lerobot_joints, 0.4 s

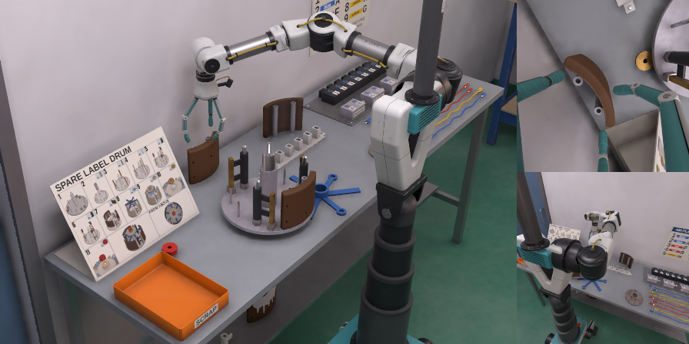R joints 101 -1 -111 59 111 -78 -69, 681 68 166, -2 1 -100, -58 82 1, 96, tips 0 -70 199, 21 13 200, -60 35 200. Torso joints 401. Base. Camera -796 1623 1463, 52 -64 -56, -77 -63 1
{"j1.pos": 101.1, "j2.pos": -0.7, "j3.pos": -111.2, "j4.pos": 59.4, "j5.pos": 110.8, "j6.pos": -77.6, "j7.pos": -69.4, "grip.pos": 55, "thumb_x.pos": 0.0, "thumb_y.pos": -69.6, "thumb_z.pos": 199.2, "index_x.pos": 20.8, "index_y.pos": 12.6, "index_z.pos": 199.5, "middle_x.pos": -59.6, "middle_y.pos": 34.7, "middle_z.pos": 199.6, "t1.pos": 401.0, "forward.pos": 0.0, "left.pos": 0.0, "turn_left.pos": 0.0}

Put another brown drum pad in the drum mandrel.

{"j1.pos": 100.2, "j2.pos": -0.6, "j3.pos": -111.5, "j4.pos": 59.8, "j5.pos": 109.6, "j6.pos": -76.3, "j7.pos": -68.9, "grip.pos": 55, "thumb_x.pos": 0.0, "thumb_y.pos": -68.8, "thumb_z.pos": 199.5, "index_x.pos": 20.8, "index_y.pos": 12.5, "index_z.pos": 199.6, "middle_x.pos": -59.5, "middle_y.pos": 35.0, "middle_z.pos": 199.5, "t1.pos": 401.1, "forward.pos": -0.1, "left.pos": 0.1, "turn_left.pos": 0.0}
